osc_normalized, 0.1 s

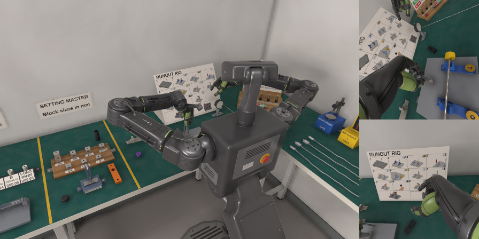R 501 -228 201, 17 62 -76, 96 -27 0, 33, tips 15 14 124, 15 80 126, 6 43 74, -10 40 66, -21 39 59. L 409 1 110, 0 1 -100, -61 79 1, 6, tips 17 -36 124, 24 -58 125, 5 -57 125, -10 -41 59, -22 -40 53. Base. Camera -510 584 882, 71 -41 -57, -49 -87 2

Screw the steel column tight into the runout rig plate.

[0.000, 0.000, 0.000, 0.000, 0.000, 0.000, 0.31, 0.000, 0.000, 0.000, 0.000, 0.000, 0.000, 0.000, 0.000, 0.000, 0.000, 0.000, 0.000, 0.000, 0.000, 0.000, 0.000, 0.000, 0.000, -0.004, -0.001, -0.221, 1.00, 0.000, 0.000, 0.000, 0.000, 0.000, 0.000, 0.000, 0.000, 0.000, 0.000, 0.000, 0.000, 0.000, 0.000, 0.000, 0.000, 0.000, 0.000]
